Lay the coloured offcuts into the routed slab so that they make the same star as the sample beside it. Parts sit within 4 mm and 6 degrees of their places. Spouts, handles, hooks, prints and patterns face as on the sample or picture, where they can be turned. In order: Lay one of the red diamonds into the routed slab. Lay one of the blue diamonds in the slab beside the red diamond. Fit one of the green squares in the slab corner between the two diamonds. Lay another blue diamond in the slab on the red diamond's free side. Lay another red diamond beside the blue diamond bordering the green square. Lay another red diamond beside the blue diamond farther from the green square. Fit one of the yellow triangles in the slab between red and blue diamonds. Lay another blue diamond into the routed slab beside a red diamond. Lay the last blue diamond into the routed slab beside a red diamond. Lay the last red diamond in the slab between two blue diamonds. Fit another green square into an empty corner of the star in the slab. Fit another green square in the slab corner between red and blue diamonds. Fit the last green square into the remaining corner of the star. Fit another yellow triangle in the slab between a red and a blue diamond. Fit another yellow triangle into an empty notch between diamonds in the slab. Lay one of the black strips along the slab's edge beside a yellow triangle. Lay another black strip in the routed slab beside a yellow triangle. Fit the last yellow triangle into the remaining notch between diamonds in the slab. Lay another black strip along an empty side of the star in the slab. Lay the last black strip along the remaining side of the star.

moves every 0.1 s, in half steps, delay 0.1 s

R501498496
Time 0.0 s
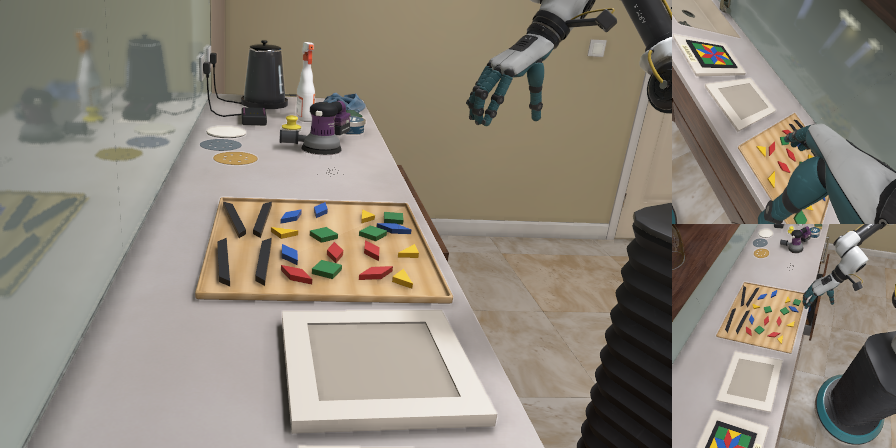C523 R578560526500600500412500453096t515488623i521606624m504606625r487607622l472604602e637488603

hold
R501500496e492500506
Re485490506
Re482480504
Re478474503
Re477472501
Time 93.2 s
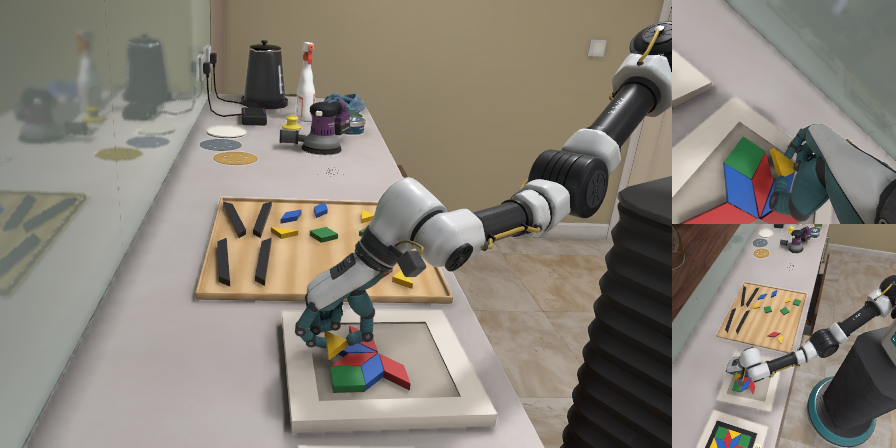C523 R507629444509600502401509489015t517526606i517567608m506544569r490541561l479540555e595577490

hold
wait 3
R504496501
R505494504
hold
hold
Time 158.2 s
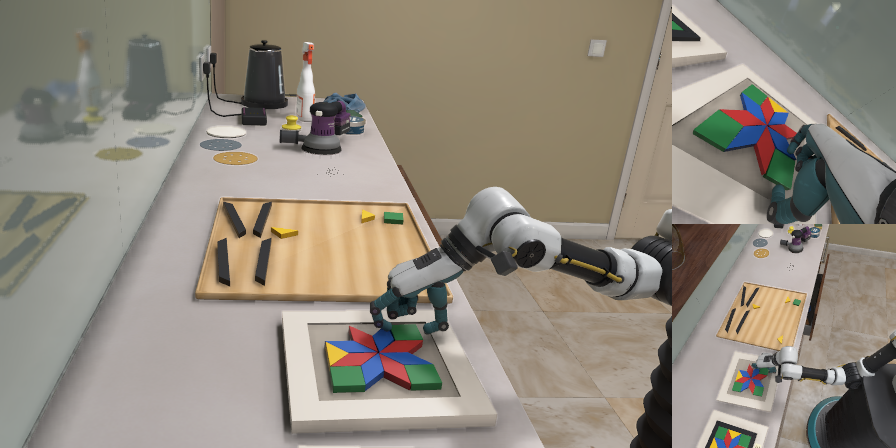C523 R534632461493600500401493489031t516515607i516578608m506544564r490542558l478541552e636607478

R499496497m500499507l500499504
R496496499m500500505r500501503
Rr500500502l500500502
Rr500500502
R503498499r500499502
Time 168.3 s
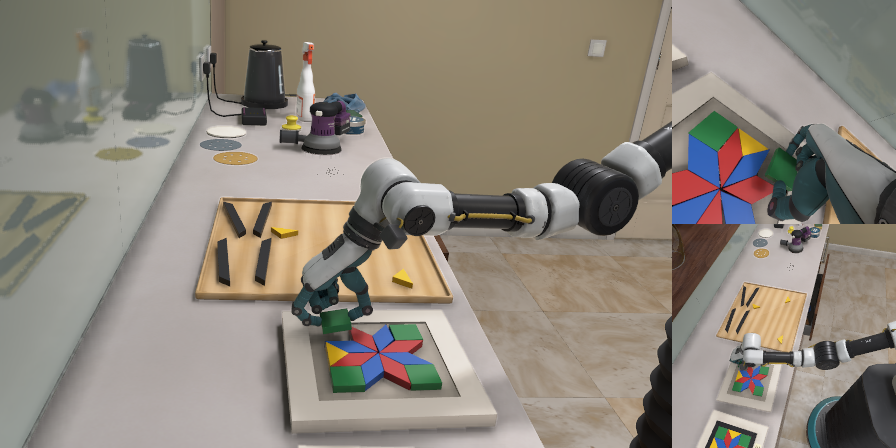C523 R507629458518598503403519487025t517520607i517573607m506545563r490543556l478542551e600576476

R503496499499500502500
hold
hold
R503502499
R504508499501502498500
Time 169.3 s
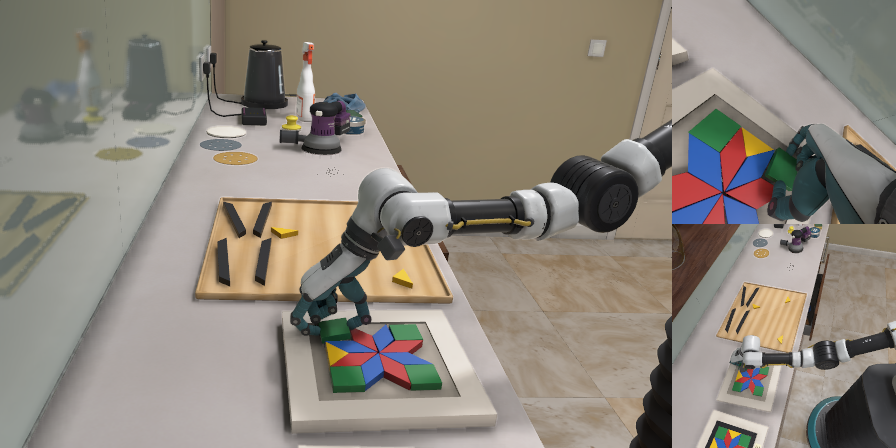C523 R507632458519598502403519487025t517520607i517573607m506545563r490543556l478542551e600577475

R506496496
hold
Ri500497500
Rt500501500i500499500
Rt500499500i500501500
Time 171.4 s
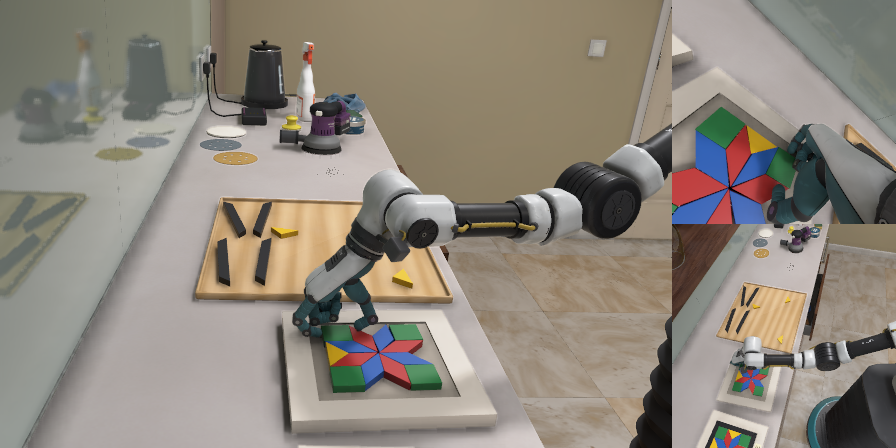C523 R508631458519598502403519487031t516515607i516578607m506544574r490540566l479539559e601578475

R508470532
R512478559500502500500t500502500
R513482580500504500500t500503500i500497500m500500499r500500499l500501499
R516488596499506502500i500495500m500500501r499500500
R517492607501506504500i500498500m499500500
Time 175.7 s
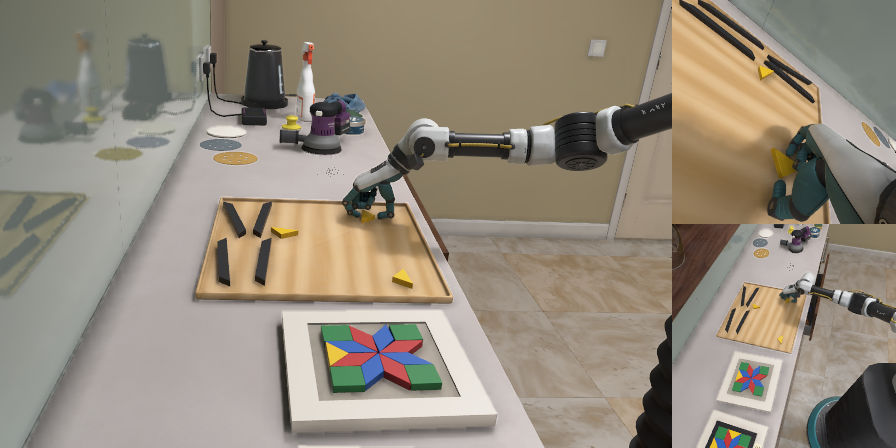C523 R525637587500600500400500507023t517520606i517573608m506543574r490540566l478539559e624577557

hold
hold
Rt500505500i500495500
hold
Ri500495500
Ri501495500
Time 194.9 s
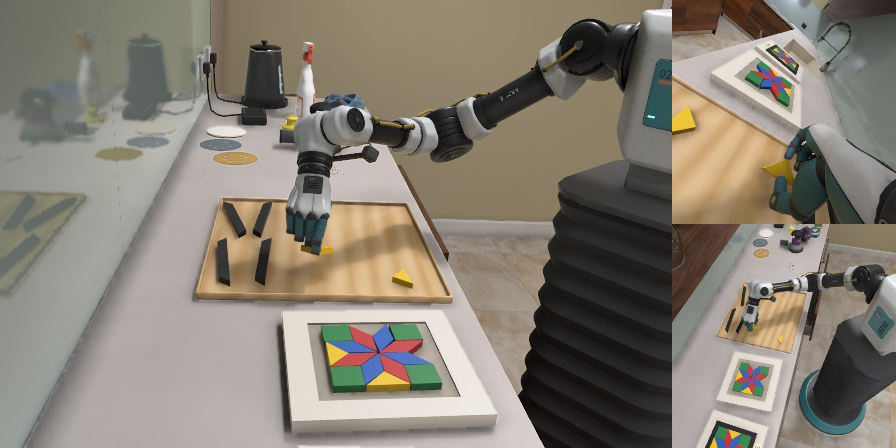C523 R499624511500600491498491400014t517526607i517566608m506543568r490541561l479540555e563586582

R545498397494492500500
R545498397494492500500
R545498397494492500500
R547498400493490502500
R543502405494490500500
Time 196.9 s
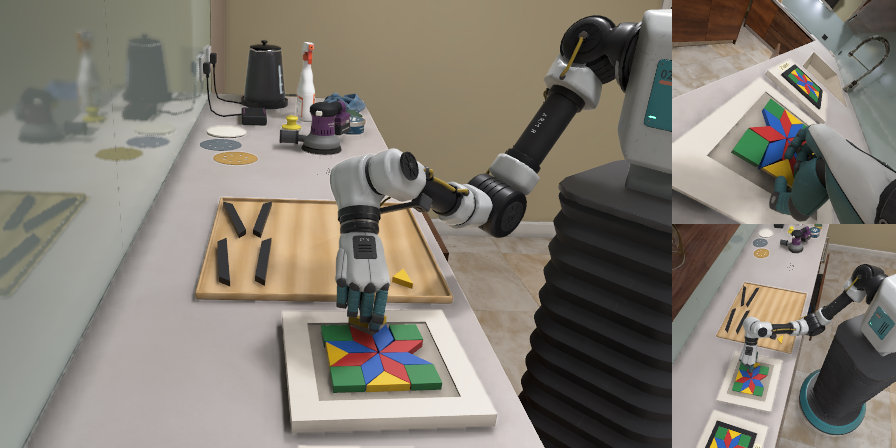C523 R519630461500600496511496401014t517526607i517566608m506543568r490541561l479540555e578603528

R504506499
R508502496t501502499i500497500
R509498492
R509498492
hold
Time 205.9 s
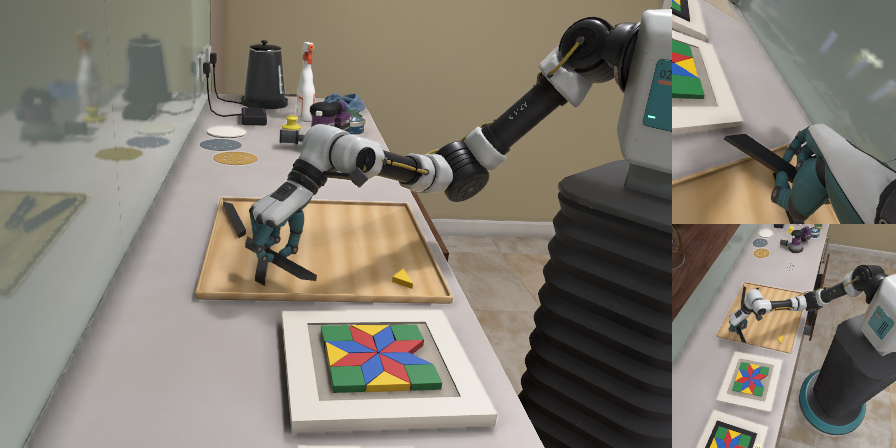C523 R483625500491599491435487425007t518531607i518561608m506545563r490543556l478542551e569598563

R563496452495460503500
R562496453496458501500
R565498452496458501500
R563496452496458501500
R563496452495460503500
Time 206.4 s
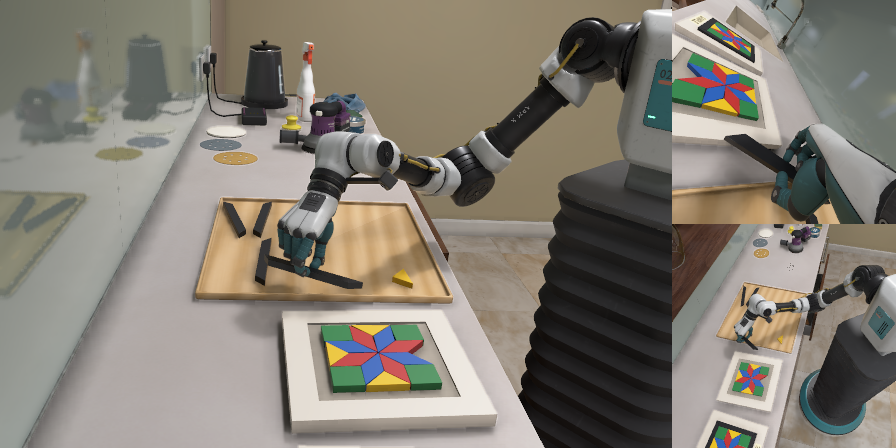C523 R496625489493599485461484409007t518531607i518561608m506545563r490543556l478542551e571600562

R560498453496460501500
R562502453496460501500
R559506457496462501500
R554508459496464499500
R546510465498468499500
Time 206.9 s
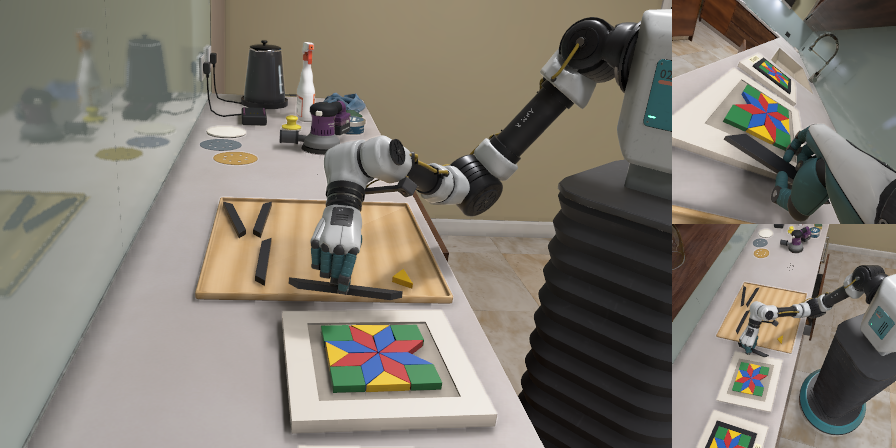C523 R512626477499598480496480402007t518531607i518561608m506545563r490543556l478542551e574603554

R538508469498474499500
R531510477500482500500
R522508484500488500500
R515504492500492500500
hold
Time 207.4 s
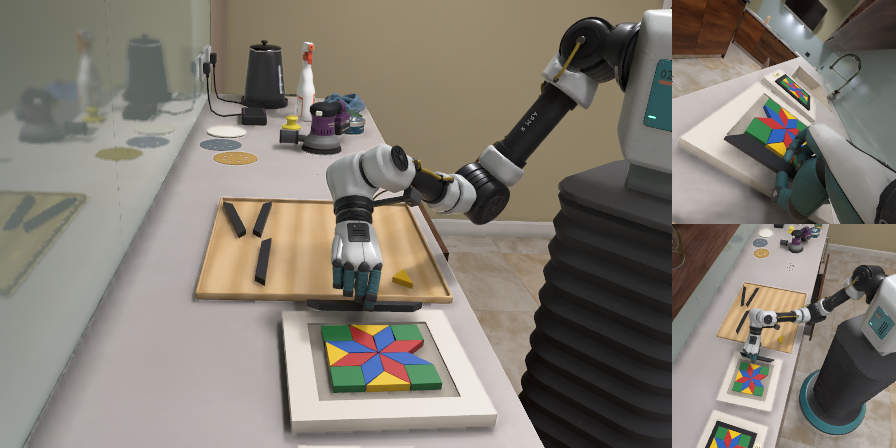C523 R518629472502598480511479403007t518531607i518561608m506545563r490543556l478542551e576604549

hold
R503496499
hold
R503496497
R503498491501500498500
R504498482503498497500
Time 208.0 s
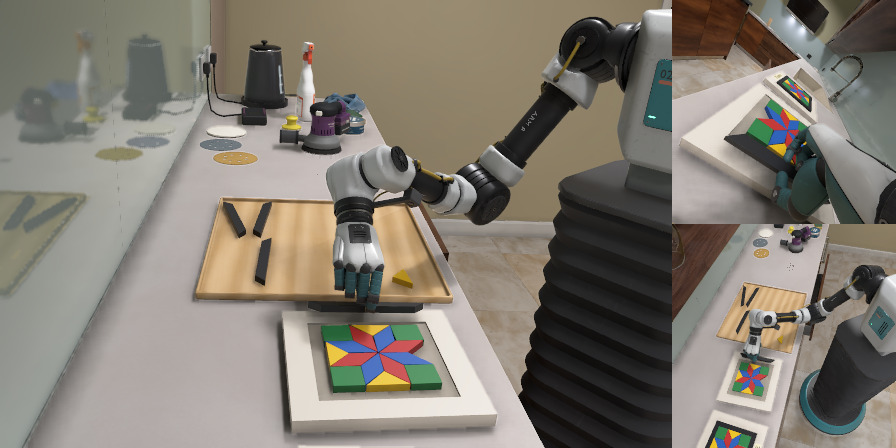C523 R519629471502598480511479403007t518531607i518561608m506545563r490543556l478542551e576604548

R506498477
R506498477
R505502485503500499500
R503504492
R503506499
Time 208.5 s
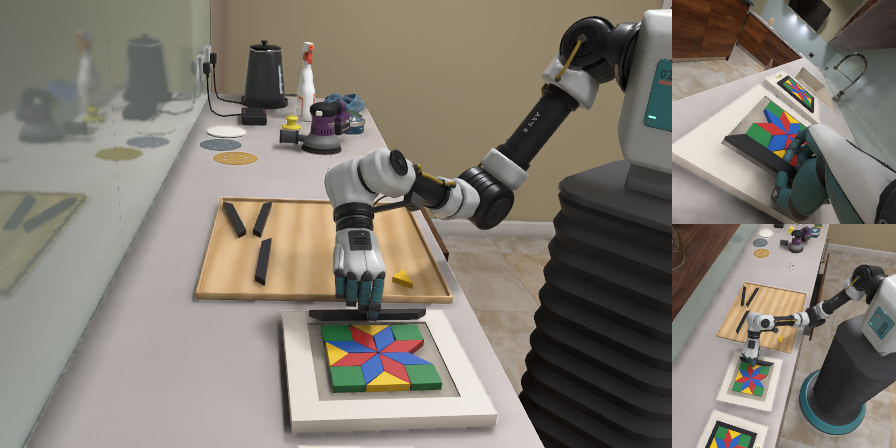C523 R519630467504598482512481402007t518531607i518561608m506545563r490543556l478542551e576604542

R503506499
R503504499
R503502497
R504498495
hold
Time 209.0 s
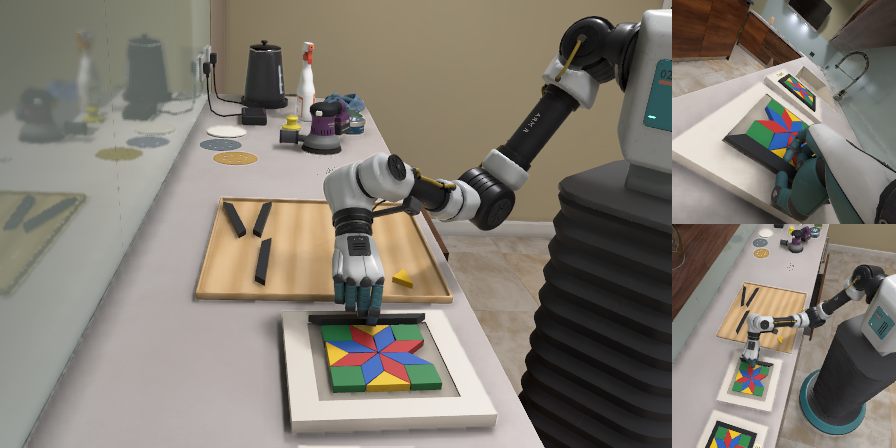C523 R519632466505598482512481402007t518531607i518561608m506545563r490543556l478542551e576604541

hold
hold
R500496500
hold
hold
Rt500505497i501495498
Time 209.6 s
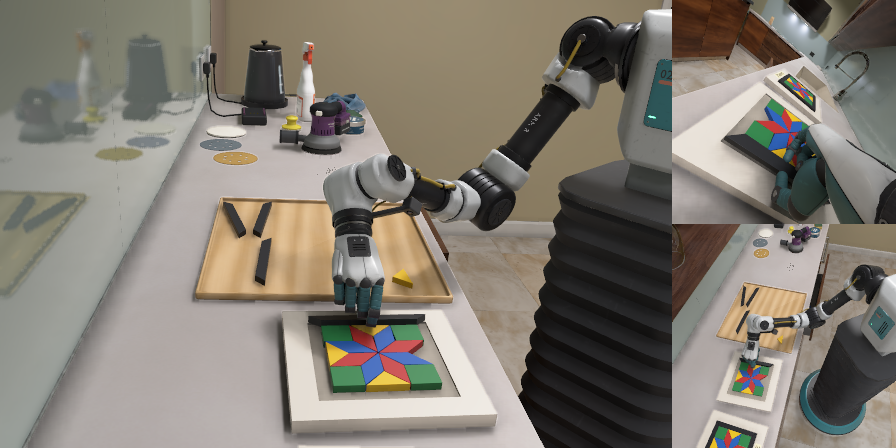C523 R519632466504598482512481402007t518531607i518561608m506545563r490543556l478542551e576604541

Rt500502499i500498499
Rt500499500i500501500
Rt500496501i500503500
Rt500495501i500504500
Rt500497500i499505500m500499503r500499502l500499501
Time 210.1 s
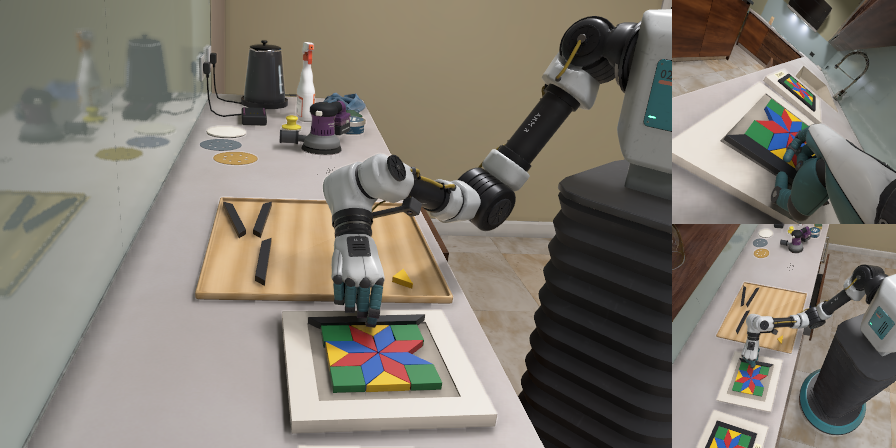C523 R519632466504598482512481402010t518529607i518563608m506546563r490543556l478542551e576604541

Rt500499499m500499506r500496503l500500503
Ri500501499r500499505l500499503
Rm500500506r500499504l501497504
Rm500500505r500501505l501498505
Rm500499505r500499505l500500503
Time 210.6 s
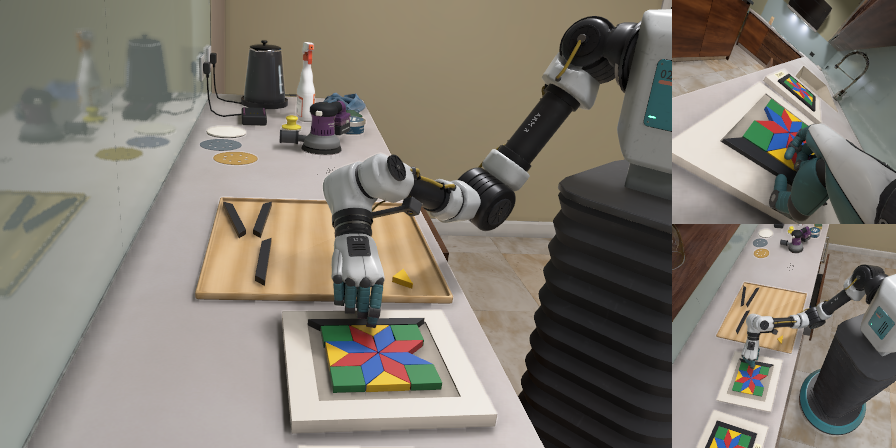C523 R519632466504598482512481402013t518527606i518566607m506544570r490541561l478539555e576604541

Rr500499504l500501503
Rr500500502
Rr500500501
R502490501l501499501
R502476501
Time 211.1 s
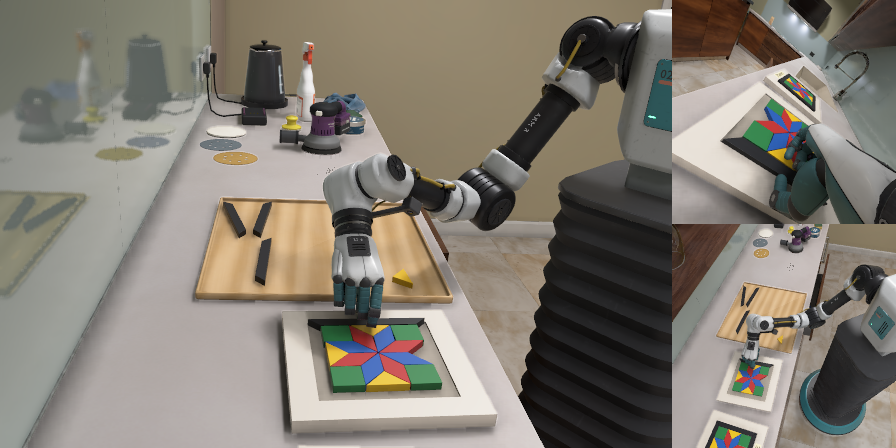C523 R519632466504598482512481402013t518527606i518566607m506543574r490540566l478540559e576604541

R496468511500504500500
R483472532500510500500
R468482557500520500500
R455486576502528501500
R449490588502532501500
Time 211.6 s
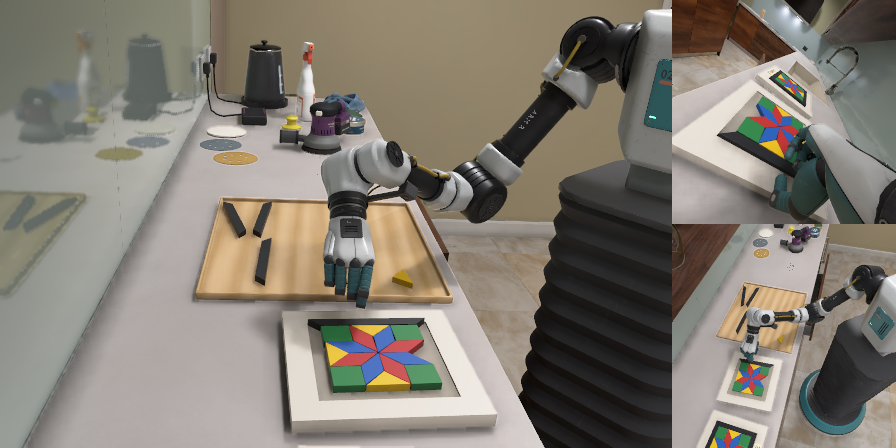C523 R513627476502598482500482402013t518527606i518566607m506543574r490540566l479539560e573602552

R444492597504534501500
R441496598506536500500
R441496598506538500500
R440496598506538500500
R439496600506538500500
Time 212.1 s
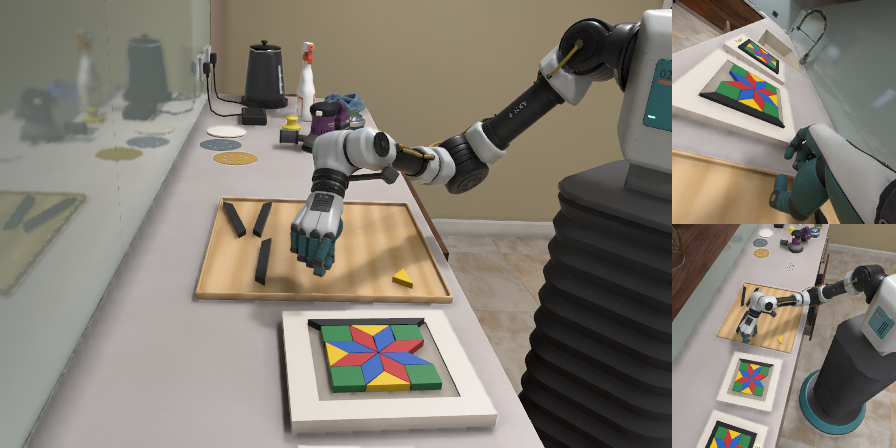C523 R500626497498599486473486405013t518527606i518566607m506543574r490540566l479539560e569597571

R439498600507536498500
R439498600507536498500
R439498600507536498500
R438496602507538498500
R439496600507538498500
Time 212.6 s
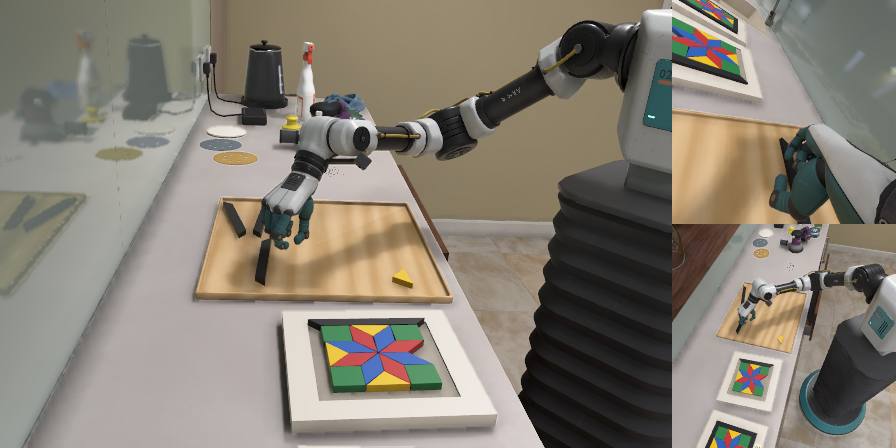C523 R482626525496600492443492419013t518527606i518566607m506543574r490540566l479539560e565582590

R439496600505538497500
R439496600506538496500
R439496600506536496500
R440498598506536496500
R440500598505536497500
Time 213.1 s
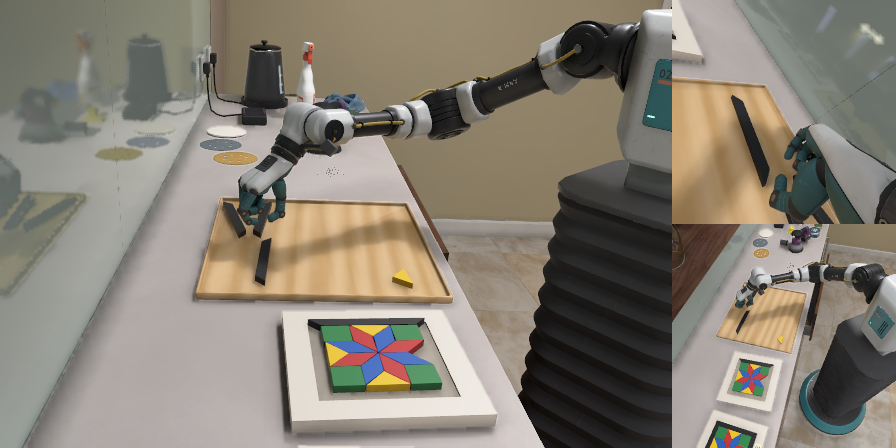C523 R467626549499600497420497440013t518527606i518566607m506543574r490540566l479539560e562575593

R441504594505536497500
R446510585505532497500
R457518572503528499500
R467522554502522501500
R478520541502516501500
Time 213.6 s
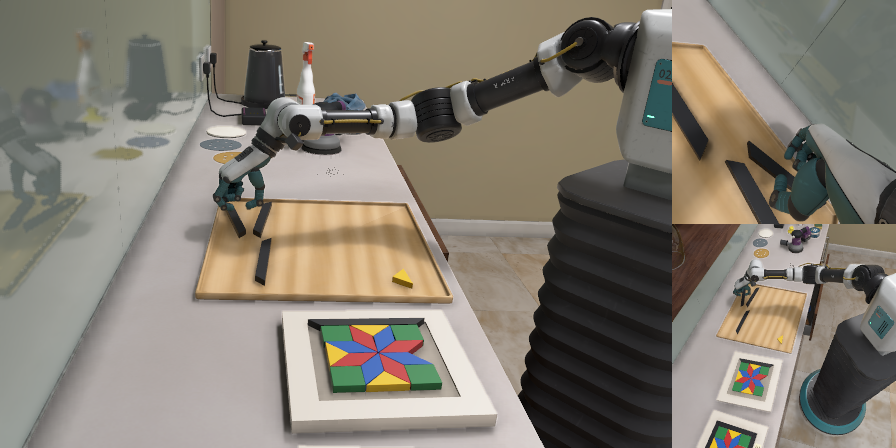C523 R454630570500600499407500462013t518527606i518566607m506543574r490540566l479539560e556575585

R487516525502510501500
R496510513
R501502504
hold
hold
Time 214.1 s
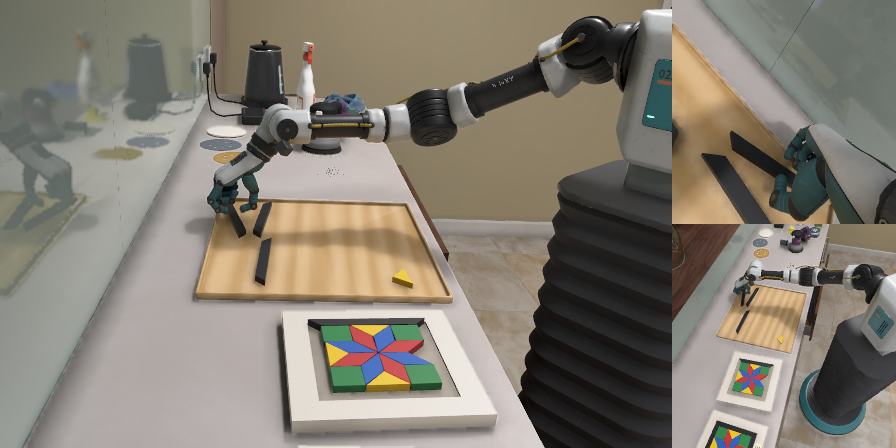C523 R451633573500600500406500467013t518527606i518566607m506543574r490540566l479539560e554575580

hold
hold
hold
R505494497
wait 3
R507504498500502500500
R507512498
R507518498
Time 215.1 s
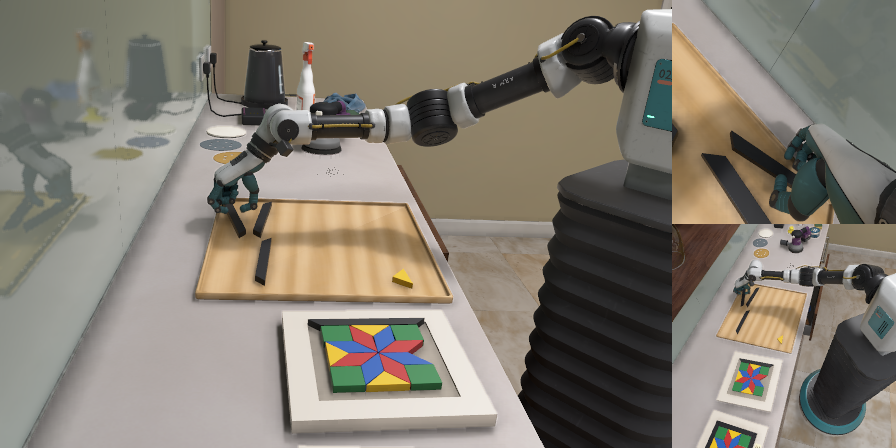C523 R452634573500600500405500467013t518527606i518566607m506543574r490540566l479539560e554576580

R504514499
R505508497
R505502497
Ri500501500
R504498499
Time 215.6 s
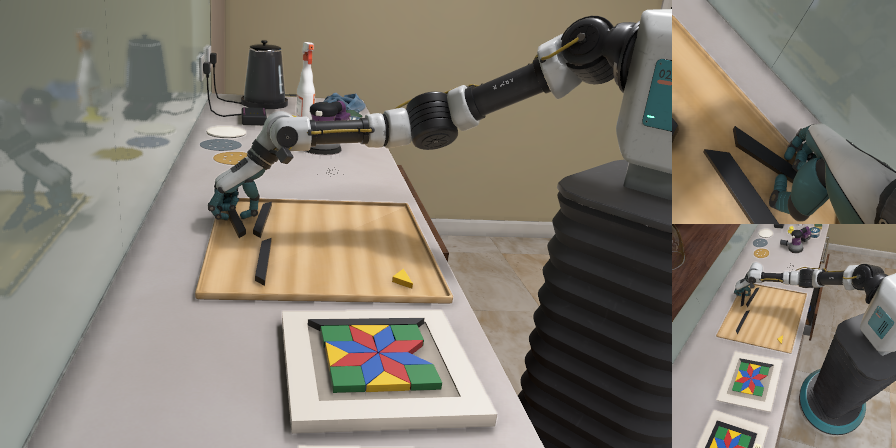C523 R452636573500600500405500467013t518527606i518566607m506543574r490540566l479539560e554576579

Rt500505500i500496500
hold
hold
Rt500502500i500496501
Rt500498500i500499500
Rt500500499i500498499m500500499r500500499l500500499
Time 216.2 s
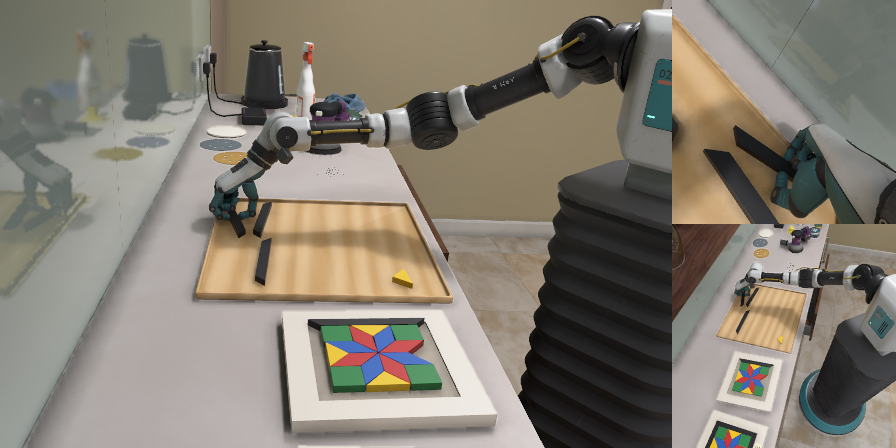C523 R452637573500600500405500467007t518532607i518563608m506543574r490540566l479539560e554576579

Rt500503498i501496497m500500497r500500497l500500497
Rt501505498l501500497
Rt501506498i501494498m500500497r500500497
Rm500500497r500500497l501501497
Rm500500497
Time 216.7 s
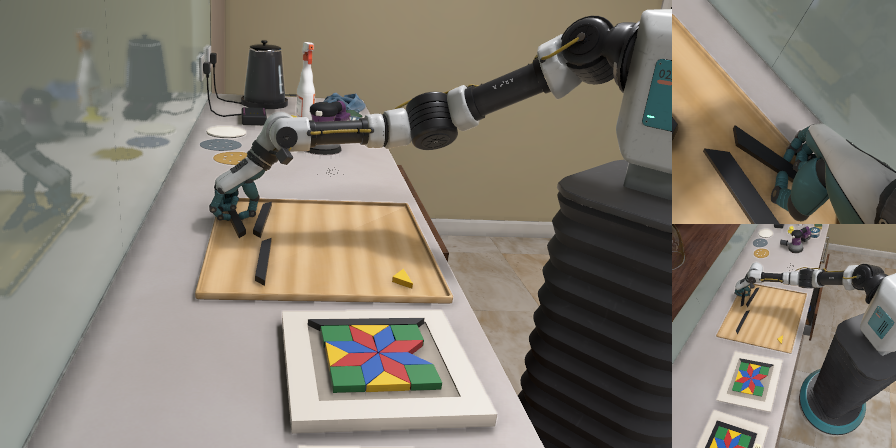C523 R452637573500600500405500467006t518531606i518561607m506543571r490540563l479539557e554576578

Rm500500497r500500497
Rm500500497r500500497l500500498
R505494497
R505482497m500500497r500501498l500500498
R506468496
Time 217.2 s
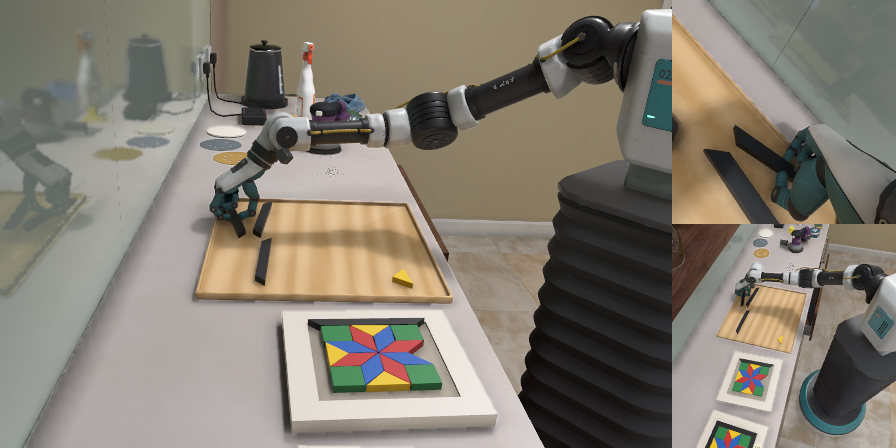C523 R452637573500600500405500467006t518532606i518561608m507543566r490540559l479540553e554576579

R510452484
R516448465499502502500m500501498r499501499l500501499
R525450439
R533460416500504500500
R537472396501504498500i501494497m500501500r500501499l500501499
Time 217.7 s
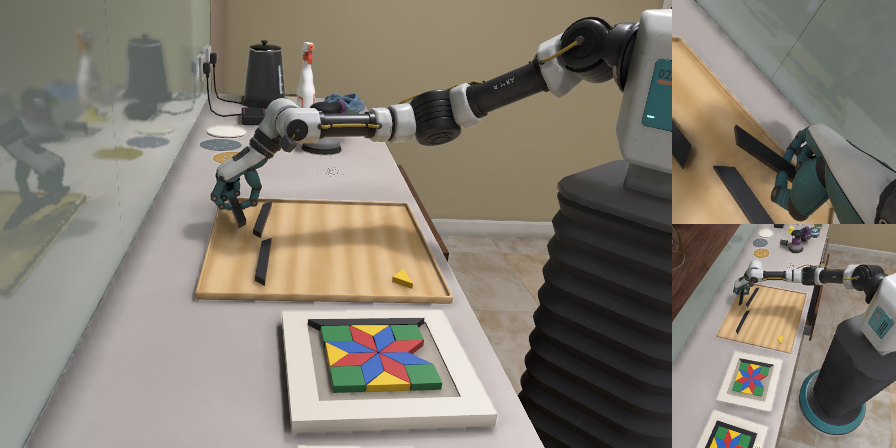C523 R455627565499600500405499468006t518532606i518561608m507544563r490541557l479541552e558577586

R540484387501506496500
R540492381502506494500
R540494383
R540496383499504496500
R542496383499506496500
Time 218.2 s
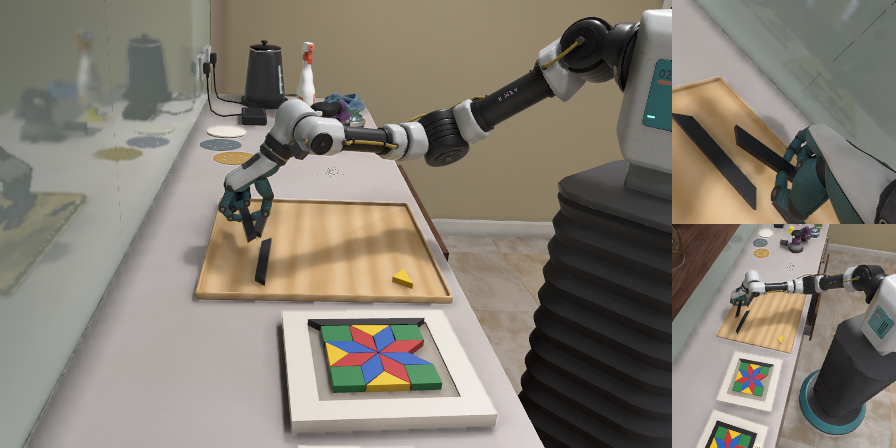C523 R463625541502600501404502472007t518532606i518561608m506545563r490542556l478542551e560586576

R542496383500506494500
R542496383502504494500
R540496383501504496500
R540496383501504496500
R541496385501506496500
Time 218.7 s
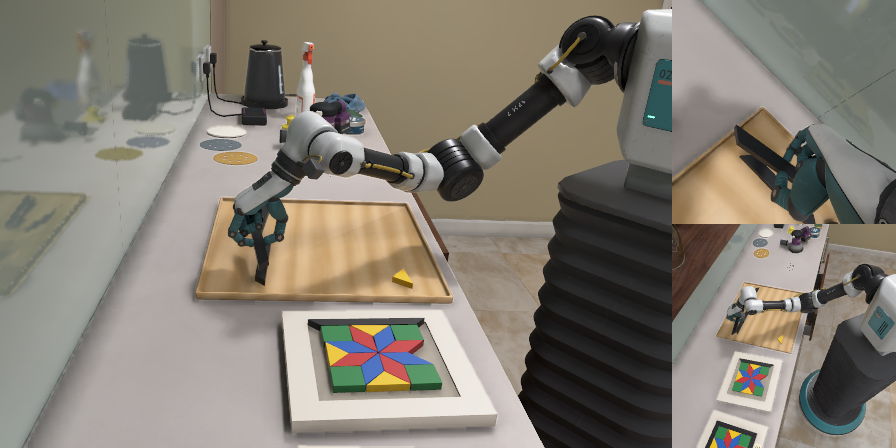C523 R473625510506600501403507477007t518532606i518561608m506545563r490542556l478542551e564596546

R540496387501506496500
R542496388501504496500
R541496385499504496500
R541496385499504496500
R541496385499506496500
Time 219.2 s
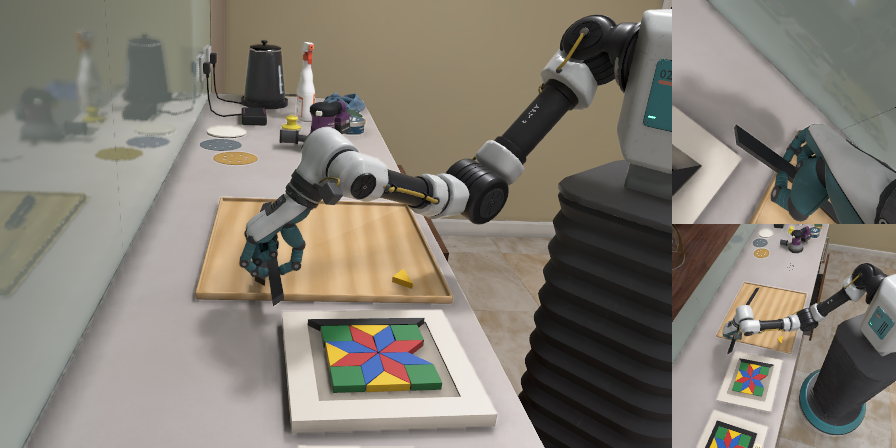C523 R482625485510600502402510481007t518532606i518561608m506545563r490542556l478542551e569596525

R541498385501506496500
R540498387501506496500
R538504395
R533508408501504498500
R530514424
